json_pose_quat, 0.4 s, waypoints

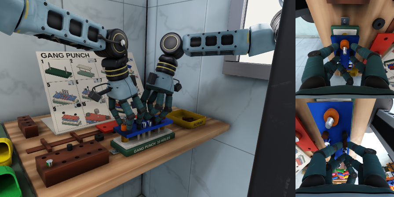R 330 -122 91, -3 36 -93, -100 -9 0, 6, tips 19 -11 129, 19 12 131, -19 6 130, -19 -4 130. L 344 -53 86, 2 -27 -96, 100 9 0, 27, tips 19 21 131, 19 -21 131, -19 -20 131, -19 21 131. Base. Camera -121 232 295, 77 -58 -25, -59 -80 3
{"right": {"position": [0.330, -0.122, 0.091], "rotation": [0.123, -0.724, 0.665, 0.133], "gripper": 0.006, "thumb": [0.019, -0.011, 0.129], "index": [0.019, 0.012, 0.131], "middle": [-0.019, 0.006, 0.130], "ring": [-0.019, -0.004, 0.130]}, "left": {"position": [0.344, -0.053, 0.086], "rotation": [0.100, 0.668, 0.732, -0.093], "gripper": 0.027, "thumb": [0.019, 0.021, 0.131], "index": [0.019, -0.021, 0.131], "middle": [-0.019, -0.020, 0.131], "ring": [-0.019, 0.021, 0.131]}, "base": [0.000, 0.000, 0.000]}

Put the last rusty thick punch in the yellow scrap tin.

{"right": {"position": [0.332, -0.125, 0.137], "rotation": [0.122, -0.723, 0.667, 0.131], "gripper": 0.000, "thumb": [0.019, 0.012, 0.117], "index": [0.019, -0.027, 0.103], "middle": [-0.019, -0.029, 0.103], "ring": [-0.019, 0.031, 0.102]}, "left": {"position": [0.344, -0.051, 0.080], "rotation": [0.095, 0.668, 0.733, -0.087], "gripper": 0.026, "middle": [-0.019, -0.029, 0.133], "ring": [-0.019, 0.028, 0.133]}}
